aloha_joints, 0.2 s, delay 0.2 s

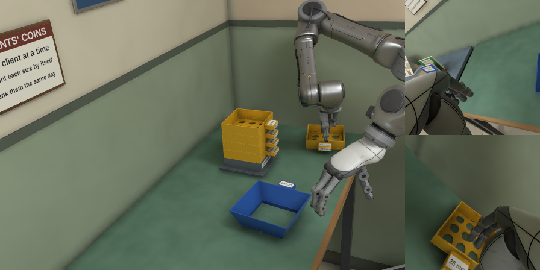R joints 101 81 -121 136 -91 92 7, 313 -373 79, 0 1 -100, -47 -88 0, 53, tips 13 16 134, 26 85 136, 7 85 135, -11 43 71. L joints 65 67 -45 135 63 -94 76, 580 215 240, 0 0 -100, -100 0 0, 104, tips 9 10 133, 25 -112 135, 6 -113 135, -11 -113 131. Torso joints 638. Base. Camera 1003 924 807, -16 -89 -44, -97 22 -10
[1.141, 1.177, -0.792, 2.352, 1.096, -1.640, 1.325, 1.00, 0.009, 0.010, 0.133, 0.025, -0.112, 0.135, 0.006, -0.113, 0.135, -0.011, -0.113, 0.131, 1.759, 1.408, -2.104, 2.372, -1.584, 1.607, 0.122, 0.51, 0.013, 0.016, 0.134, 0.026, 0.085, 0.136, 0.007, 0.085, 0.135, -0.011, 0.043, 0.071, 0.638, 0.000, 0.000, 0.000]

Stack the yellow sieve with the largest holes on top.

[1.140, 1.178, -0.792, 2.353, 1.097, -1.641, 1.325, 1.00, 0.009, 0.010, 0.133, 0.025, -0.112, 0.135, 0.006, -0.113, 0.135, -0.011, -0.113, 0.131, 1.665, 1.345, -2.114, 2.342, -1.653, 1.549, 0.171, 0.51, 0.013, 0.016, 0.134, 0.026, 0.085, 0.136, 0.007, 0.085, 0.135, -0.011, 0.043, 0.071, 0.638, 0.000, 0.000, 0.000]
